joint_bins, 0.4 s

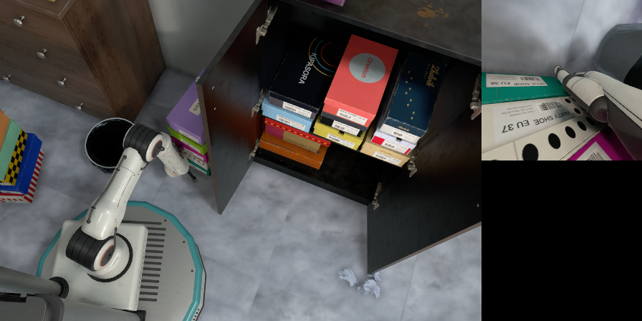R joints 24 67 105 -36 -43 -90, 657 -172 82, 82 -35 -45, -1 78 -62, 0, tips 92 136 113, 33 114 149, 6 120 157, -19 111 150, -45 97 130. Torso joints 6. Base. Camera -161 -464 1871, 38 2 -92, 5 -100 0

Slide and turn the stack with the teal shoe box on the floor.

129 128 129 126 127 129 0 128 128 128 128 128 128 128 128 128 128 128 128 128 128 128 128 128 128 128
